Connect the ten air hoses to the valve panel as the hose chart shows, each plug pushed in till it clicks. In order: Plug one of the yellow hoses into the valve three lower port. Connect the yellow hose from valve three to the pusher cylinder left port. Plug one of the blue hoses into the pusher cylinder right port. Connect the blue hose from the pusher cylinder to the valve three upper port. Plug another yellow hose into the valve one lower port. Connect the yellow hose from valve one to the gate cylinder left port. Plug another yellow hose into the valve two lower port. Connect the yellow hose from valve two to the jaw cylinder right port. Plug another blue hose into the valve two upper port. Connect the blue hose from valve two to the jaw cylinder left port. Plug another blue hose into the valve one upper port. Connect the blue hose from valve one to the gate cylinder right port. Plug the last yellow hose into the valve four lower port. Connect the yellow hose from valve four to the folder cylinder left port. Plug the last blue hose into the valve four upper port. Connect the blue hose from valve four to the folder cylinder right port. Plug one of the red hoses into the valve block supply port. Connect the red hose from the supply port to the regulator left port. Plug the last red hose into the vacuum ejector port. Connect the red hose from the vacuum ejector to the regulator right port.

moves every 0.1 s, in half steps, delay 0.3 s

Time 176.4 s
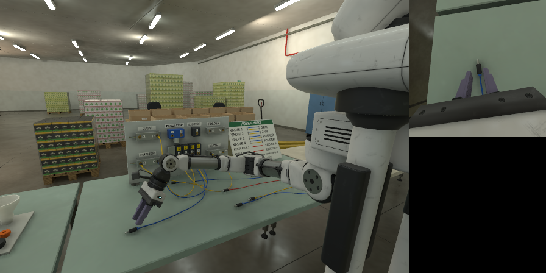C512 R443606405454582465439500579025e555572452

R491534494e497506497
R497522497e499506498
hold
R500502500
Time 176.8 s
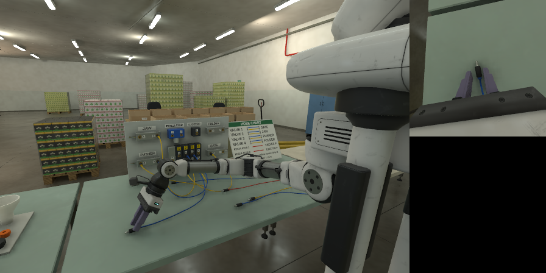C512 R441613404452582468444500583025e554574451

hold
R500502500500500500475
R498500500
hold
R499500498
hold
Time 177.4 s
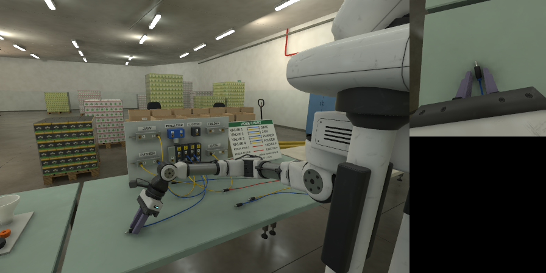C512 R441614404452582468444500583015e554575451

hold
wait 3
R500474502500508500500
R501446504500518500500
R502422507500528500500
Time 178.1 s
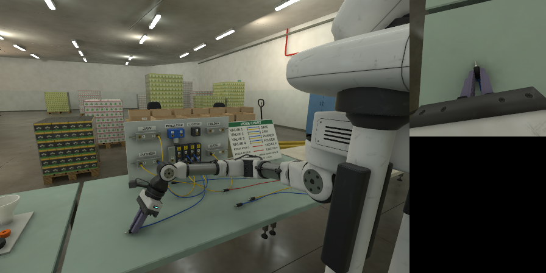C512 R440614403452582468444500583012e553574451

R504406507500534500500e497442512
R504396507500534500500e495430511
R504396509502536500500e490430506
R501406513500536500500e487436501
